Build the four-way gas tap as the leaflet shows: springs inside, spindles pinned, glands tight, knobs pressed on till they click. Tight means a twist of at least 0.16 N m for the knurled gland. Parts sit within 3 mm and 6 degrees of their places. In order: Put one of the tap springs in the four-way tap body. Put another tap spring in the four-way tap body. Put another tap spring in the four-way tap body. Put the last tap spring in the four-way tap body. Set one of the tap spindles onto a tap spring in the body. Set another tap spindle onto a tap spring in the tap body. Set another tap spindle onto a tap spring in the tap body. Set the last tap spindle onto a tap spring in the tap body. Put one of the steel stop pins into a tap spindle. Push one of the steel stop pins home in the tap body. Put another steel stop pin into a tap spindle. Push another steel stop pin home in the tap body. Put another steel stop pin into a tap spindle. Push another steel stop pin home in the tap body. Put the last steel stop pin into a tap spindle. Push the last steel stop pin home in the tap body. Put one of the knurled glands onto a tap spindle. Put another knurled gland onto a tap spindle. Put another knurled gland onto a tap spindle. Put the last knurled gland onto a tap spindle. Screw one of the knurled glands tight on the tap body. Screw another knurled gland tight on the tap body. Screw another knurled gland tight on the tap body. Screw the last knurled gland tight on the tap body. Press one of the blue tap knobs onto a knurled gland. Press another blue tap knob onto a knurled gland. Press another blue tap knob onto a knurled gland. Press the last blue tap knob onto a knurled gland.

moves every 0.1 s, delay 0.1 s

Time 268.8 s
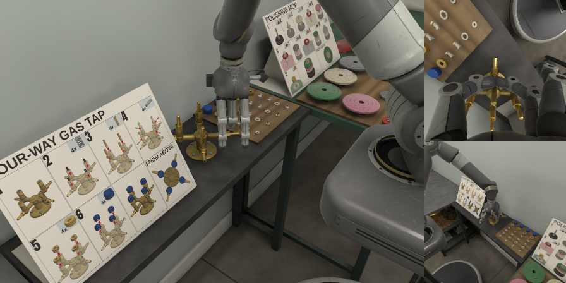C537 R515654476495600499512499401000t500488658i530596676m500507660r470595676e535516408

R500503500500500505500
R500503500500500504500t500505497i500499501m500491494r500499501
R500503500500500503500t500506497m500490494
R499504500499500502500t500506496i500499500m500489493
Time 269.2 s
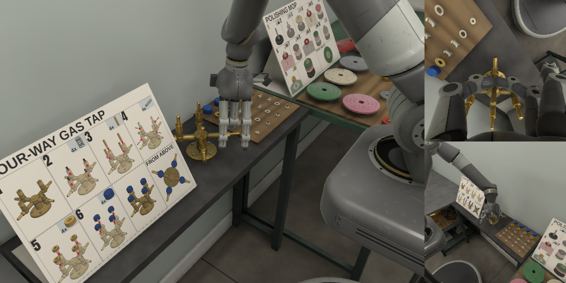C537 R515655476489599498512500401000t500488658i530595676m500507660r470595676e537515410

R499504500
R499503500500500501500
R500502500
hold
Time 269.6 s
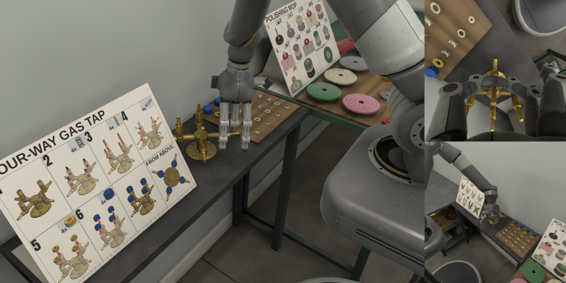C537 R515656476487599498512499401000t500488657i530594676m500507660r470594677e538515412

R500501500
hold
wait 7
R499499500500500499500t500506497m500490494
R499498500500500498500t500505497m500491494
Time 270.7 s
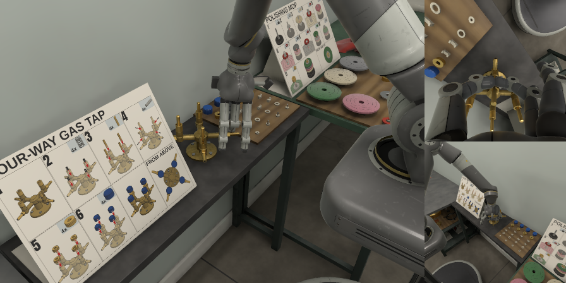C537 R515656476487599498511499401000t500488658i530594676m500507660r470594677e537515412

R499497500501500497500
R499496500501500497500m500492495
R499496500500500497500
R499496500500500497500
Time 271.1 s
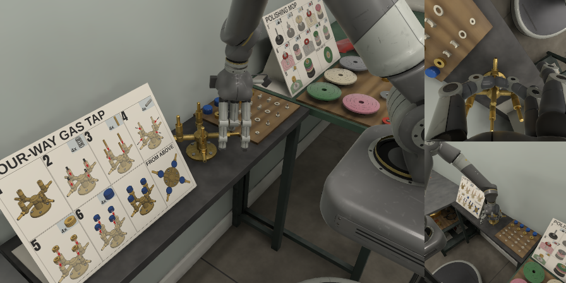C537 R515655476492600498511499401000t500488658i530594676m500507660r470594677e536516409

R499497500501500496500
R499497500501500496500
R499497500500500496500
R499497500500500496500
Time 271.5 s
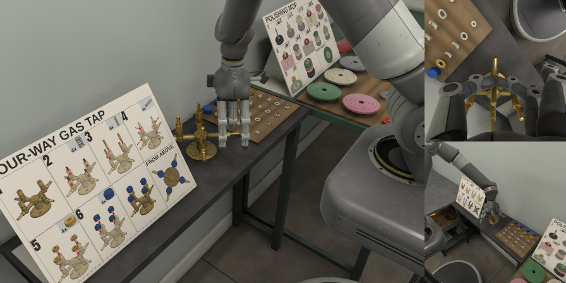C537 R515654476497600499512499401000t500488658i530594676m500507660r470594677e533517407

R499497500501500496500
R499497500
R499498500500500499500t500504498
R498498501500500499500
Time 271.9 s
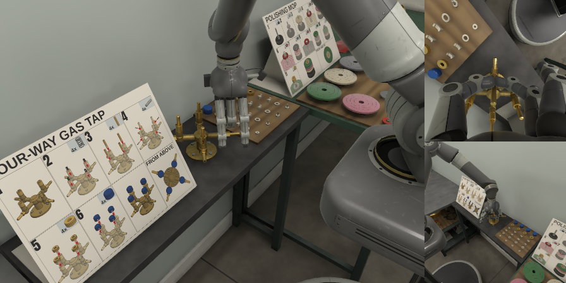C537 R515653476501600499511499401000t500488658i530594676m500507660r470594677e532518405

hold
hold
Rm500493495
hold
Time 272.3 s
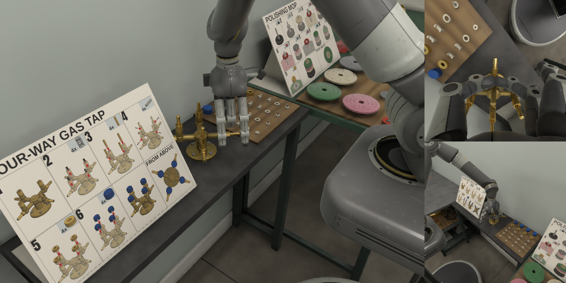C537 R515652476502600499511499401000t500488658i530594676m500507660r470594677e532518404

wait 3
R498499500500500499500
R498499500500500498500
R498498500501500497500
R498498500501500497500
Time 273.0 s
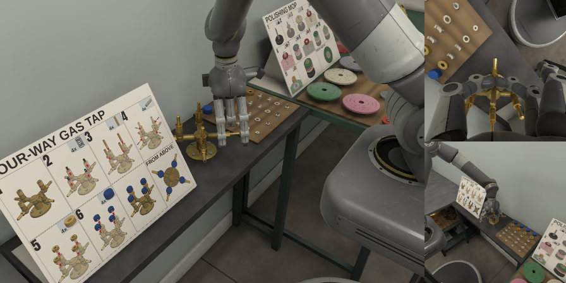C537 R515652476505600500511499401000t500488658i530594676m500507660r470594677e530519403

R498499500500500497500
R499499500500500497500
R499499500501500497500
R499499500501500497500
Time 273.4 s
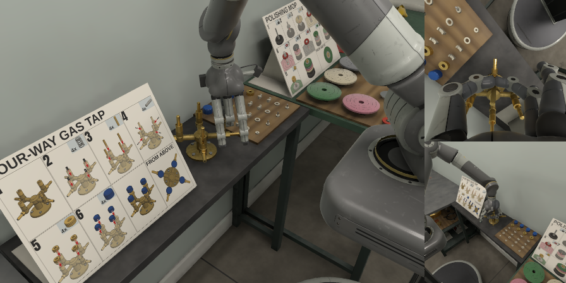C537 R514652476510599501511499401000t500488658i530594676m500507660r470594677e528521402

hold
hold
hold
hold
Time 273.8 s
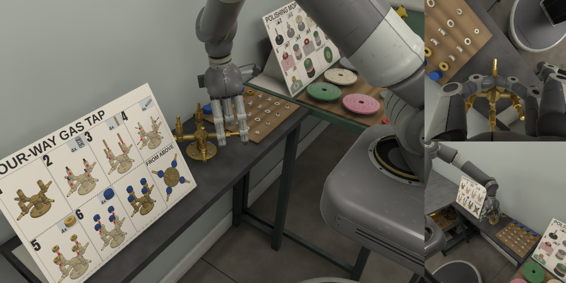C537 R514652476512599501511500401000t500488658i530594676m500507660r470594677e528521401

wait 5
R499500500500500499500
R499500500500500497500
R499500500500500497500
R499500500500500497500
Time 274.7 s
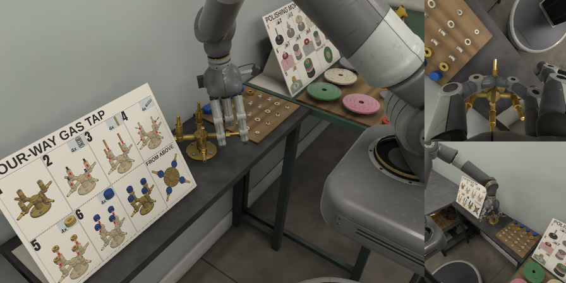C537 R514652476514599501511499401000t500488658i530594676m500507660r470594677e526523400

R499500500501500497500
R499500500501500497500
R499500500500500498500
hold
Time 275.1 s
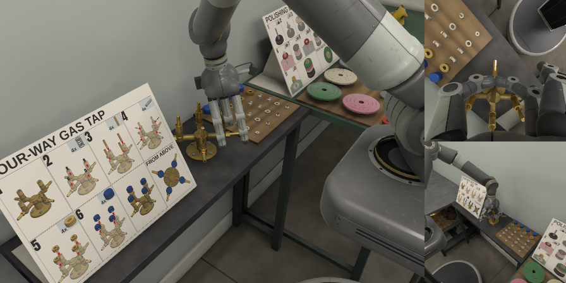C537 R514651476518598502511500401000t500488658i530594676m500507660r470594677e524524399

hold
hold
hold
hold
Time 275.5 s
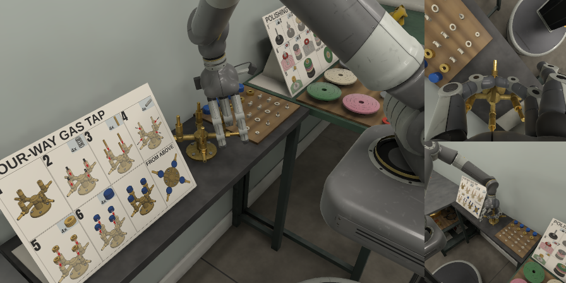C537 R514651476519598501511499401000t500488658i530594676m500507660r470594677e524524399

hold
hold
hold
hold
hold
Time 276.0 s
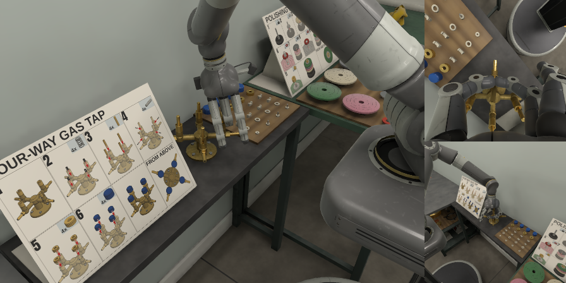C537 R514651476519598501511499401000t500488658i530594676m500507660r470594677e524524399

hold
hold
hold
R500501500500500501500
R500501500500500502500
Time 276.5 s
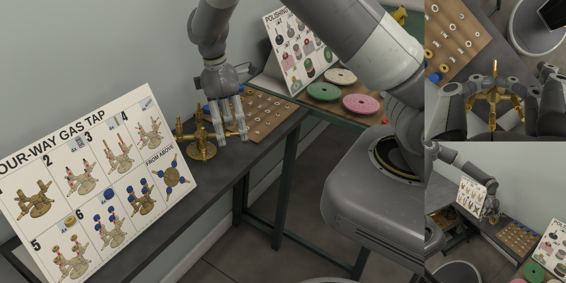C537 R514652476518598501511499401000t500488658i530594676m500507660r470594677e525524399

R501501500500500502500
R501501500499500502500
R501500500499500502500
R501500500500500502500
